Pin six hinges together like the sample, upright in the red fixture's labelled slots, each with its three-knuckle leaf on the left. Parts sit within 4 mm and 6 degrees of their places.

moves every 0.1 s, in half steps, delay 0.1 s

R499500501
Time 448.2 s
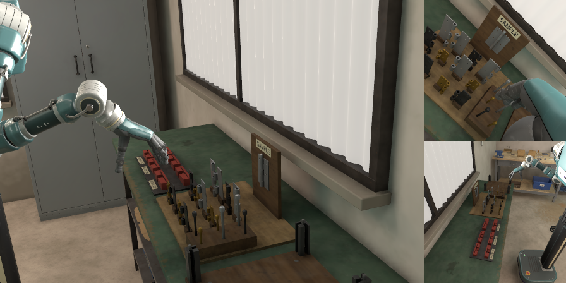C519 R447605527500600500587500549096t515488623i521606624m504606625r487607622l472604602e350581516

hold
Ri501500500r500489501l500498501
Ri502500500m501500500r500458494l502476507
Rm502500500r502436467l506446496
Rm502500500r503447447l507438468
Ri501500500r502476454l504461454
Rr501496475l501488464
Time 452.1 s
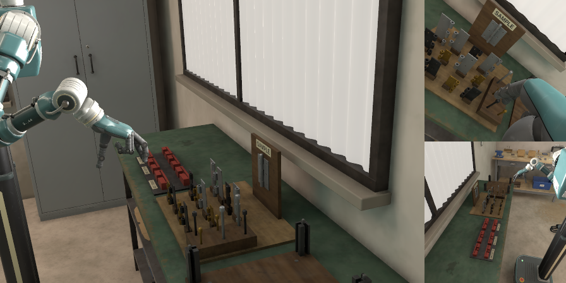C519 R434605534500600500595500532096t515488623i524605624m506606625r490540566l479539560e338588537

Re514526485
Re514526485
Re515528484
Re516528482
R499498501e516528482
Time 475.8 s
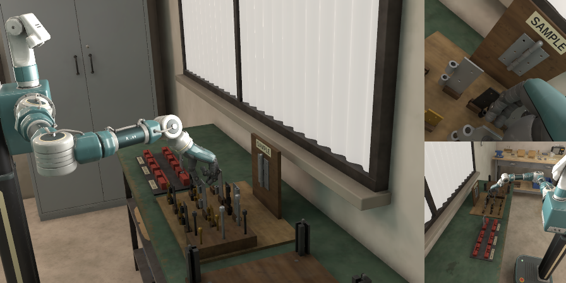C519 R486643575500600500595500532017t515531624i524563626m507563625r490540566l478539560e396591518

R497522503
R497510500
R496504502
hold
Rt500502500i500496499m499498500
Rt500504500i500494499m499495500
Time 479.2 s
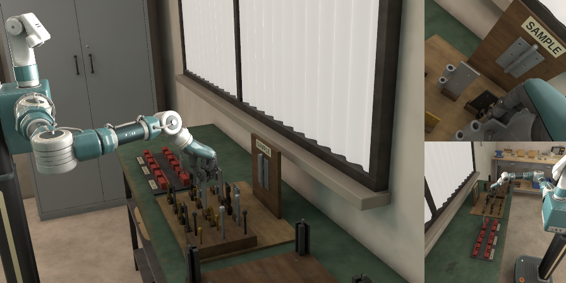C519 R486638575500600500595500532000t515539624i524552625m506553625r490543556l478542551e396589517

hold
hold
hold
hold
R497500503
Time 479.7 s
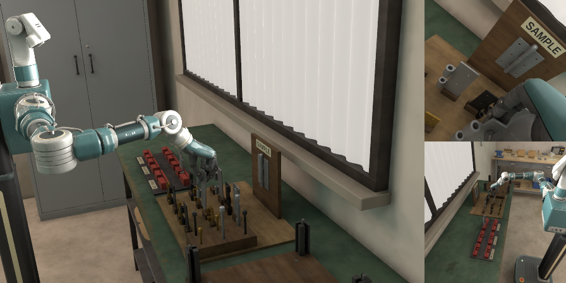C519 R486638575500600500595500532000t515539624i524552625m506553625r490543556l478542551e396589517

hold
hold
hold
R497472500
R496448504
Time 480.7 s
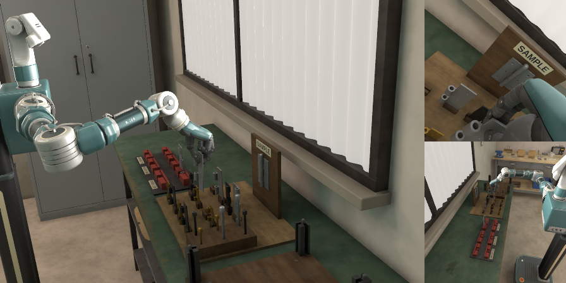C519 R483622586501600501595499532000t515539624i524552625m506553625r490543556l478542551e402588521

R477470569501502499500
R477482572
R473492584503502497500e539500531
R468498599t502512496e545498537
R466498605501502496500e551500548
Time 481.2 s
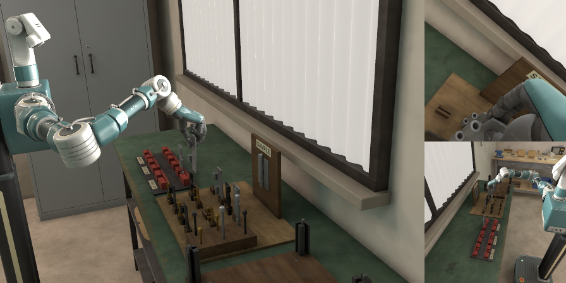C519 R478617603503600502595497530000t515539624i524552625m506553625r490543556l478542551e409588527

R468498596e550502549
R475500580501502499500e541502544
R480506560501502499500
R482516549
R479536557500500497500
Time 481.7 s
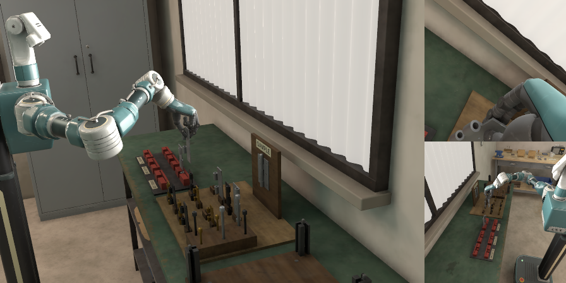C519 R471619626505600503596495529000t515539624i524552625m506553625r490543556l478542551e422589540

R478554570
R476564573501500499500
R480560563
R485548543e515520531
R490536523
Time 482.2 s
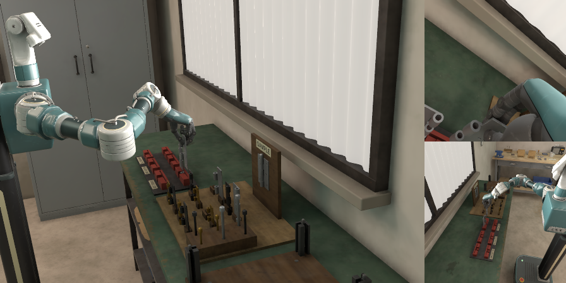C519 R466633642506600503596494529000t515539624i524552625m506553625r490543556l478542551e429596552

R495520509
R497512503
R499506501
R497504500
R497502500
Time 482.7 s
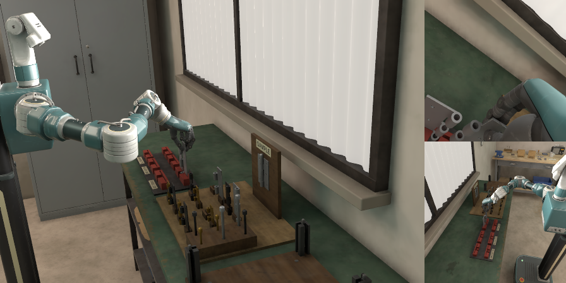C519 R465638644506600503596494528000t515539624i524552625m506553625r490543556l478542551e430597552

hold
hold
hold
R496498504
R496498510500500497500
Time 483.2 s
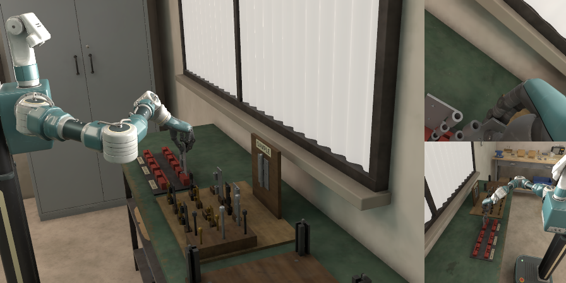C519 R465638644506600503596494528000t515539624i524552625m506553625r490543556l478542551e429598552

R496500513501500496500
R496502510
hold
R497504503
R500506503
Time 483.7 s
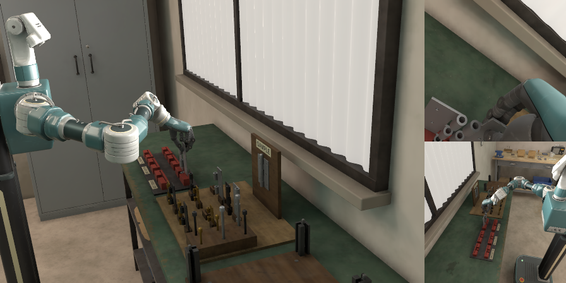C519 R465639646508600504596492528000t515539624i524552625m506553625r490543556l478542551e430598554

R500510503
R499510501
R497510500
R497508500
R499510501
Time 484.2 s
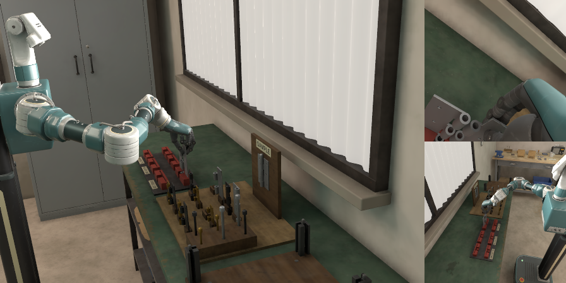C519 R466642646507600504596492528000t515539624i524552625m506553625r490543556l478542551e430600554

R499510501
R497510503
R496510502
R497510500
R497510500
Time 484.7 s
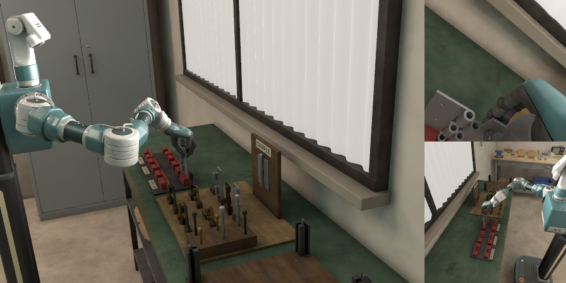C519 R466644646507600504596492528000t515539624i524552625m506553625r490543556l478542551e430601554

R499510501
R499510501
R497510500
R497506500
R497498500
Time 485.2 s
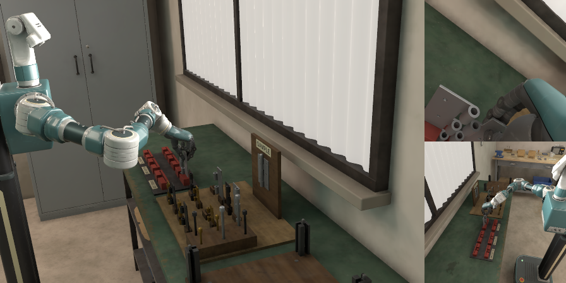C519 R466647646508600504596492528000t515539624i524552625m506553625r490543556l478542551e429603554

hold
R499498501
Rt503511496i498493497
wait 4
R496496502
R496496504
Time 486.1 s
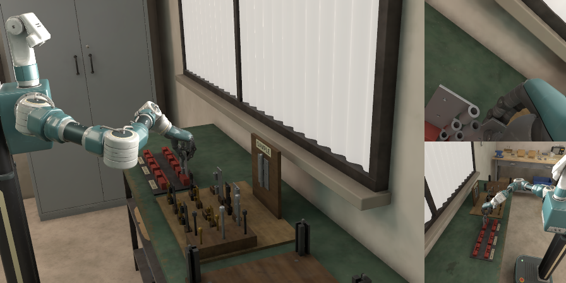C519 R466647646508600504596492528000t516539624i524552625m506553625r490543556l478542551e429603554

R495496509
R495496512501500499500
R493498513
R493498513
R493498513
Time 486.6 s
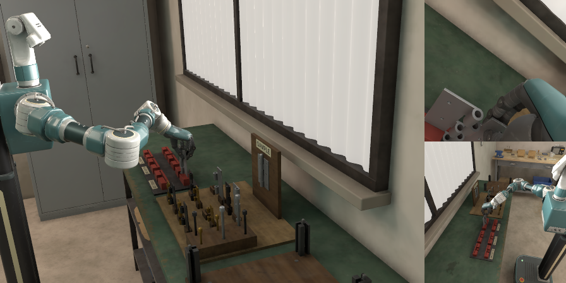C519 R465647648508600504596491528000t516539624i524552625m506553625r490543556l478542551e430603556

R493498513
R495498509
hold
hold
R499500501t501508497i499495498m500496498
Rt500502499i500499499m500499499
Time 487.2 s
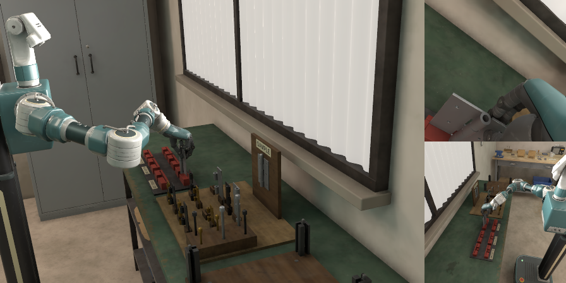C519 R464647650508600504596491528000t516539624i524552625m506553625r490543556l478542551e431604557

Rt500499500i500501500m500501500
Rt500499500i500502500m500502500
Rt500498500i500502500m500502500
R496500502t500498500i500503500m500503500
Rt500494500i500508500m500507500r500499502l500499501
Rr500498504l500498504
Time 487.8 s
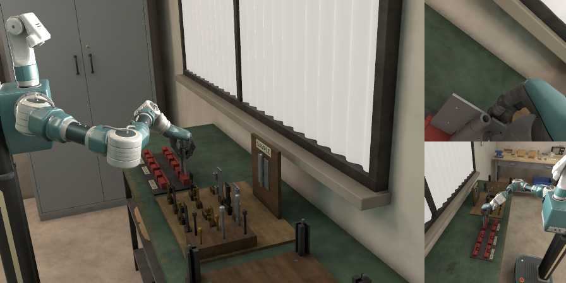C519 R464647650508600504596491528005t515536624i524556625m506557625r490543556l478542551e431604557

Rr501497505l501497504
Rr500499506l501499505
hold
Rr500500504l500500502
R499494501l500500502
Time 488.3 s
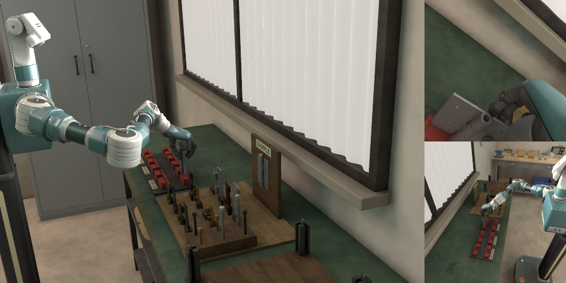C519 R464647650508600504596491528016t515531624i524562625m506562625r490541563l478540557e431604557

R497474500r500500502
R497454500r500500502l501500502
R499444499
R503446491
R514456470
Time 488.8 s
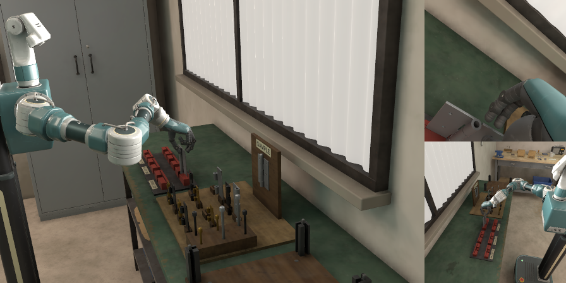C519 R464640650508600504595491528016t515531624i524562625m506562625r490540566l479539559e431601557

R529468445e478474450
R541482421
R546490409500498503500
R549496403499498504500
R550496405497498503500
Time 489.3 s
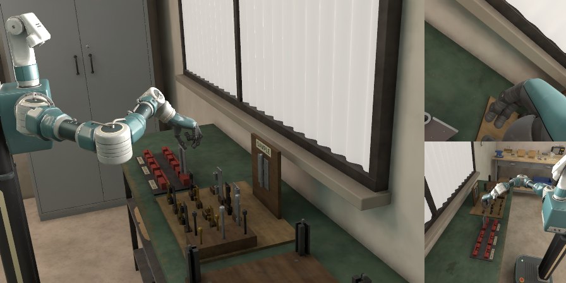C519 R472633634507600504595492529016t515531624i524562625m506562625r490540566l479539559e425596545

R552496406497498503500
R550496405497498503500
R550496405497498503500e465488462
R550496405497498503500e469488469
R550494405497498503500e472486471
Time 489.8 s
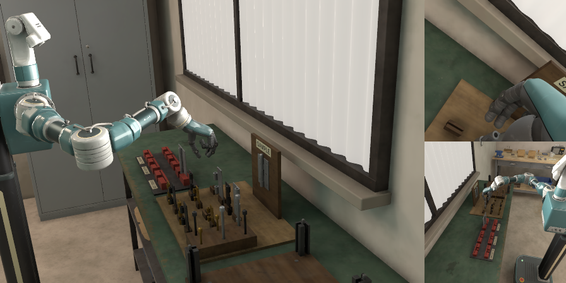C519 R486632610504600502595495531016t515531624i524562625m506562625r490540566l479539559e415593532

R549496403497498503500
R549494403
R550496405497500503500
R550496405497500503500
R549498409
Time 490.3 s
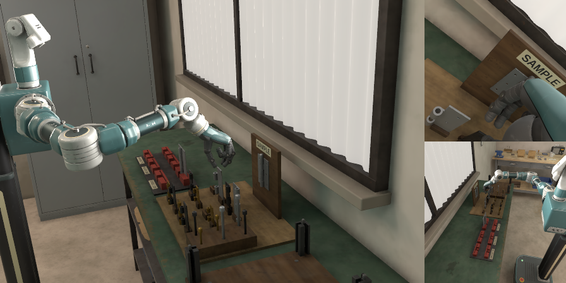C519 R500631584501600501595499532016t515531624i524562625m506562625r490540566l479539559e410591527

R541504418
R532512434
R518518460
R509522481
R501516496
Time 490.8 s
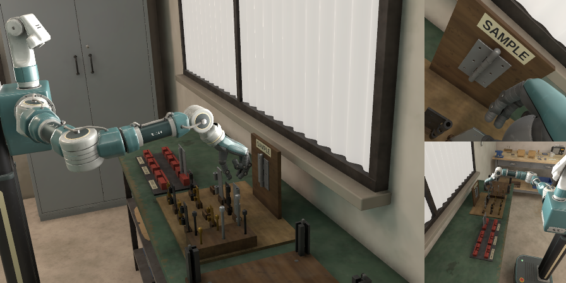C519 R510634565500600500595500533016t515531624i524562625m506562625r490540566l479539559e410592527

hold
hold
R497500500
R497512500500498500500
R499528501
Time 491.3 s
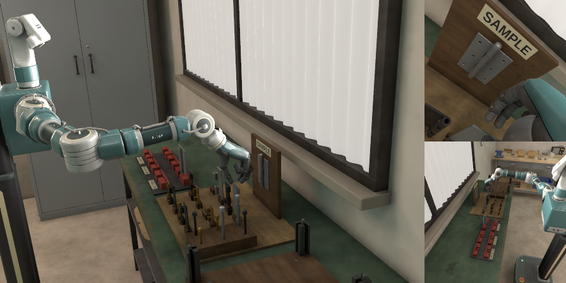C519 R511637564501600500594499533016t515531624i524562625m506562625r490540566l479539559e410593527

R497538503
R497538503
R496532502
R497524500
R497512500
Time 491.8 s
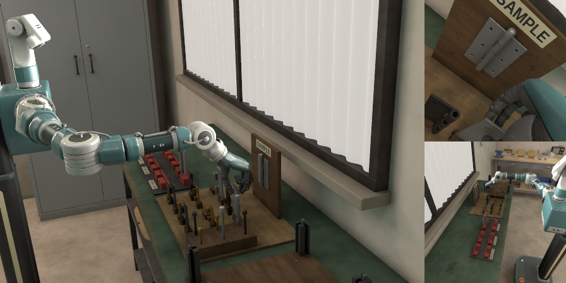C519 R511645564500600500594500533016t515531624i524562625m506562625r490540566l479539559e410595528

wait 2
Rt500501500i500498500m500498500
Rt500503500i500496500m500496500
Ri500495500
Rt499503500i500495500m500496500
Rt499503500i500495500m500496500
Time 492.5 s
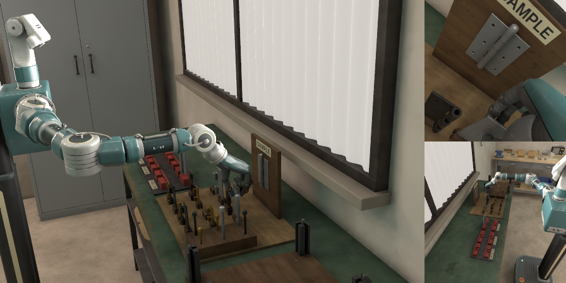C519 R511646564500600500594500533009t515534624i524557625m506558625r490540566l479539559e410596528

Ri500495500m500496500
Rt500503500i499495500m500496500
Rt500503501i499496500m500496501
Rt500503501m500496501
Rt500502499m500500499
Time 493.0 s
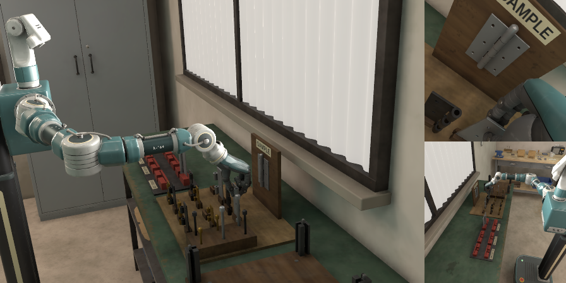C519 R511646564500600500594500533001t515537625i524553626m506553626r490540566l479539559e410596528

Rt501507497i499496498m499498498r500500498l500500499
Rt502512495i498493497m499496496r500500497l500500497
Rt502513495m499495497
Rt501513495i498492497m500494497r500500497
Rm500495498r500500497l501501498
Rl501501498
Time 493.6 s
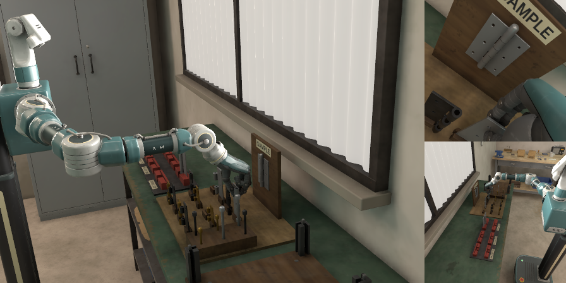C519 R511647564500600500594500533000t515538624i523552625m506552624r490540563l479539556e410596528

Rr500500497l501501498
Rl500500498
Rr500500497l500500498
hold
Rr500501498l500501498
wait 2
R496476502r499501499l500501499e506488503
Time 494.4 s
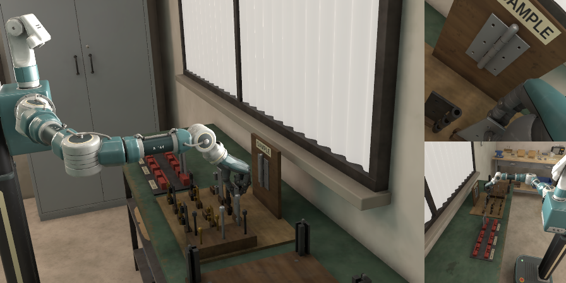C519 R511646564500600500594500533000t515538624i523552626m506552624r490541557l479541551e410596527

R496458502
R497450503500500500500
R496462502r500501499
R499474501
hold
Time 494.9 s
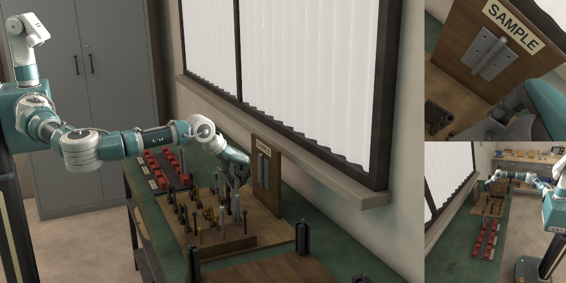C519 R510638564500600500594500533000t514538624i523551625m506552625r490542556l478542551e410593527

hold
hold
R496472502
R496446502
R496422504
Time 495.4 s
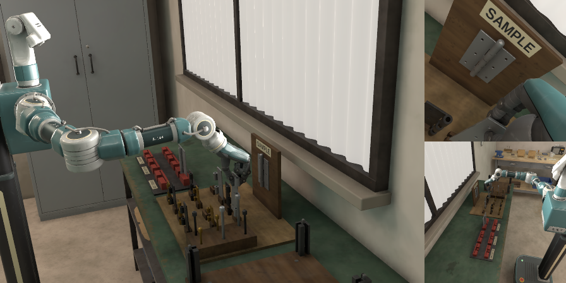C519 R511635564500600500594500533000t514538624i523551625m506552625r490542556l478542551e410592528

R493418507
R482430522
R469450539499502499500
R454470555
R447480566
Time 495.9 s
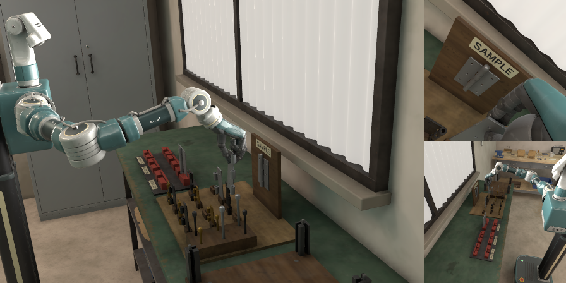C519 R508620568500600500594500533000t514538624i523551625m506552625r490542556l478542551e411589528

R438490576500502500500
R434496586e494492492
R430498590501502499500e496494499
R428496592500502497500
R427498590
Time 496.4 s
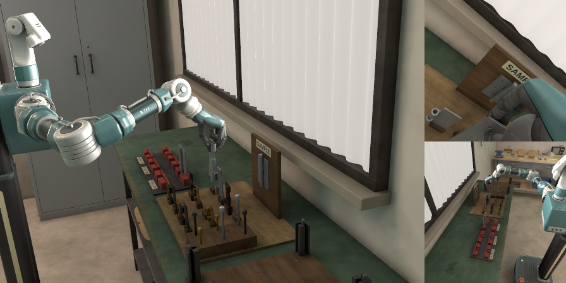C519 R491617590502600500595498531000t514538624i523551625m506552625r490542556l478542551e409588526

R430498590499502499500
R430498590
R428498592500502497500
R427498590e534496531
R427500590
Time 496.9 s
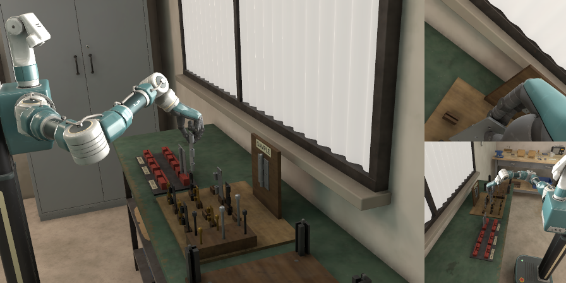C519 R475617611504600499596497529000t514538624i523551625m506552625r490542556l478542551e414588531

R431510589500502500500
R431522589499502499500
R432532587499502499500
R432536585e545514572
R434540583e542516578
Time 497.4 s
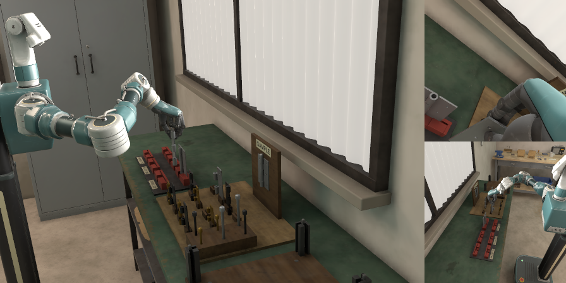C519 R457621633505600499596495528000t514538624i523551625m506552625r490542556l478542551e426589545

R435538582e540516586
R442540574500500500500e534520578
R451536561
R465532541
R480528522
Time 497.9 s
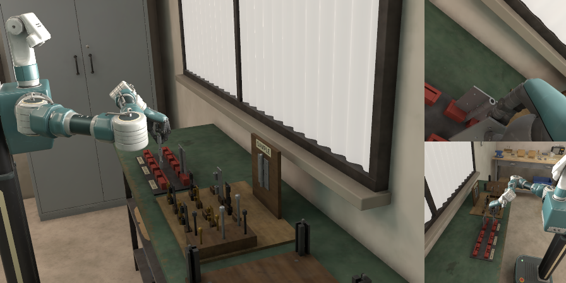C519 R441633654505600499596496527000t514538624i523551625m506552625r490542556l478542551e436595568

R492520509
R496512504
R497506503
R497504500
R497502500
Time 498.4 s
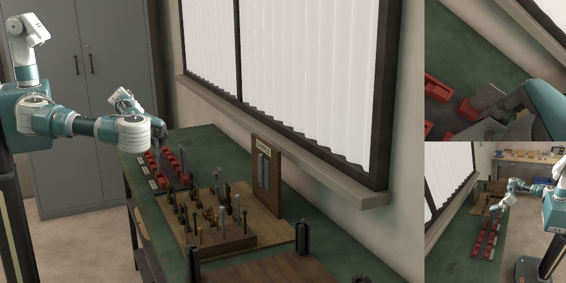C519 R440637656505600499596496527000t514538624i523551625m506552625r490542556l478542551e436597570

hold
hold
hold
hold
R499500501
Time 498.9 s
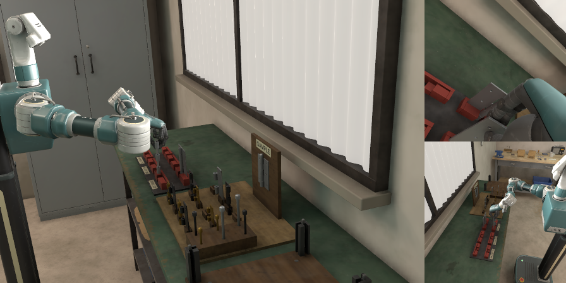C519 R440638655505600499596496528000t514538624i523551625m506552625r490542556l478542551e436597569

hold
hold
hold
R497500500501500496500
R499504499503502494500
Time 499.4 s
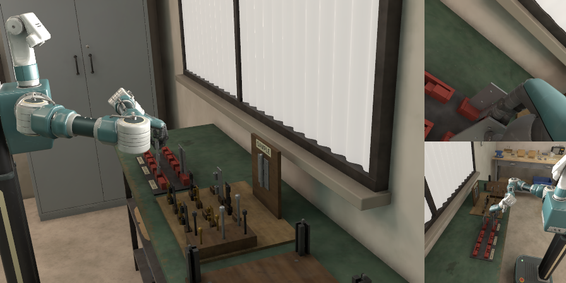C519 R440638655505600499596496528000t514538624i523551625m506552625r490542556l478542551e436598569

R500504497503502494500
R500504497
R500504500
R500506500
R501508499
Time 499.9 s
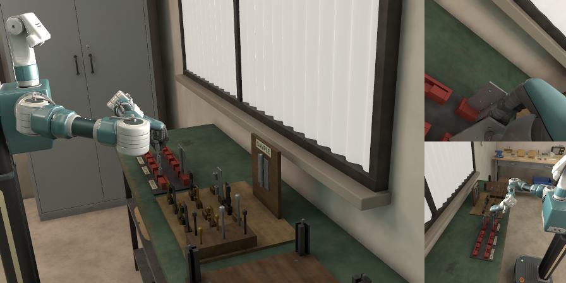C519 R440639655508600500596492527000t514538624i523551625m506552625r490542556l478542551e436599568

R501510499
R499510501
R497510503
R496510502
R497510500
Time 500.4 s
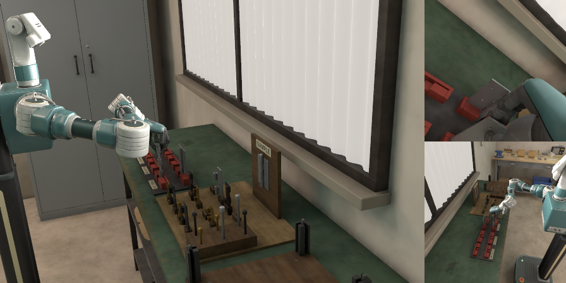C519 R441642655508600500596492527000t514538624i523551625m506552625r490542556l478542551e435600568

R497510500
R499510501
R497510503
R496510502
R497510500e500496494
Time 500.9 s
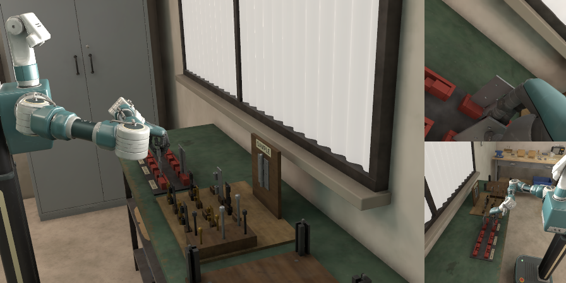C519 R441646655508600500596492527000t514538624i523551625m506552625r490542556l478542551e435603568

R497510500e500496494
R499508501e500500494
R496508502e498508496
R497498500e499502499
Re500498497
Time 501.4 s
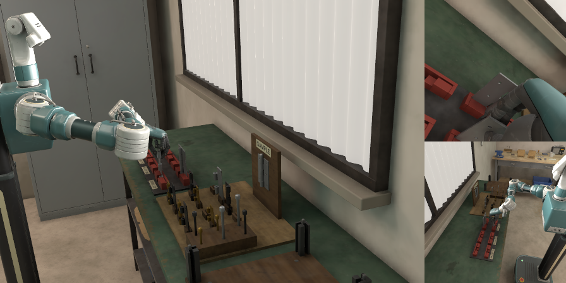C519 R441647655508600500596492527000t514539623i523551625m506552625r490542556l478542551e435602567

R499498501
hold
hold
hold
Rt500508498i499496499m500497499
Rt500501500i500499500m500499500
